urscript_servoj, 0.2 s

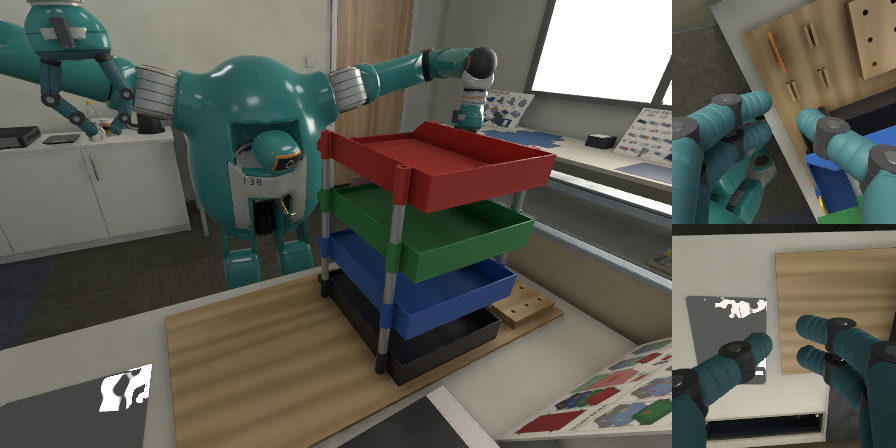R joints 116 92 -65 115 124 -105 -42, 356 -276 415, -1 7 -100, -14 99 7, 15, tips 0 -17 145, 12 16 146, -12 16 146. L joints 118 131 -99 125 -76 88 -1, 278 477 267, 5 -3 -100, 95 -30 5, 16, tips 0 17 146, 12 -16 147, -12 -16 147. Torso joints 458. Base. Camera 947 -125 516, -83 32 -46, 35 94 2
servoj([2.0159, 1.6020, -1.1289, 2.0078, 2.1626, -1.8281, -0.7243]) # right
rq_move(224) # right
set_thumb([0.000, -0.017, 0.145]) # right
set_index([0.012, 0.016, 0.146]) # right
set_middle([-0.012, 0.016, 0.146]) # right
servoj([2.0544, 2.2843, -1.7353, 2.1826, -1.3230, 1.5397, -0.0134]) # left
rq_move(223) # left
set_thumb([0.000, 0.017, 0.146]) # left
set_index([0.012, -0.016, 0.147]) # left
set_middle([-0.012, -0.016, 0.147]) # left
set_torso([0.458])
set_base([0.000, 0.000, 0.0000])

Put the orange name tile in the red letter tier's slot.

servoj([1.9011, 1.7494, -1.1590, 2.1164, 2.1115, -1.7319, -0.8332]) # right
set_thumb([0.000, -0.016, 0.145]) # right
set_middle([-0.012, 0.017, 0.146]) # right
servoj([2.0278, 2.2563, -1.8654, 2.2028, -1.4032, 1.4237, 0.0994]) # left
rq_move(224) # left
set_index([0.012, -0.015, 0.147]) # left
set_middle([-0.012, -0.015, 0.147]) # left
